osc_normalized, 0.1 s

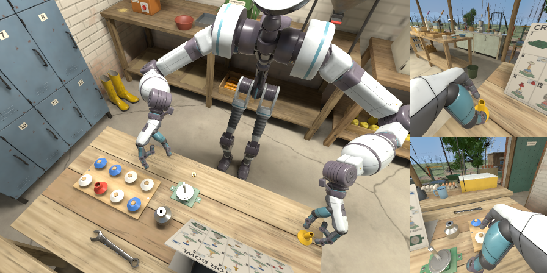R 679 -265 151, 29 48 -83, 85 -52 0, 59, tips 21 4 153, 21 111 155, 9 55 92. L 677 420 65, 42 -35 -84, -64 -77 0, 23, tips 21 -28 153, 22 -88 155, 9 -55 93. Base. Camera 1013 90 899, -56 -23 -79, -40 92 2

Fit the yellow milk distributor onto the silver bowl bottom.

[0.000, 0.000, 0.000, 0.000, 0.000, 0.000, 0.02, 0.000, 0.000, 0.000, 0.000, 0.000, 0.000, 0.000, 0.000, 0.000, 0.008, -0.006, -0.018, 0.000, 0.000, 0.000, 0.62, 0.000, 0.000, 0.000, 0.000, 0.000, 0.000, 0.000, 0.000, 0.000, 0.000, 0.000, 0.000]
